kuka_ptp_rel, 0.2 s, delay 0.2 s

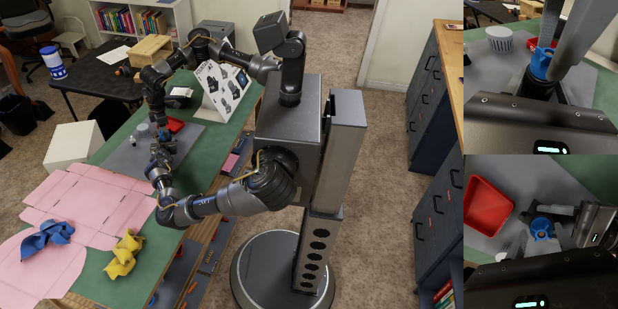R joints 105 19 -118 80 -70 17 115, 602 -208 90, 0 0 -100, -57 82 0, 54. L joints 53 2 -69 69 -23 -6 -132, 601 -204 39, 32 -89 -33, -94 -33 0, 58. Torso joints 727. Base. Camera 37 776 968, 18 -70 -69, -98 -21 -4

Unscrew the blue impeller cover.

R: PTP_REL {A1 0.01, A2 0.03, A3 0.02, A4 0.05, A5 -0.01, A6 -0.02, A7 0.02}
L: GRIP(45.6)
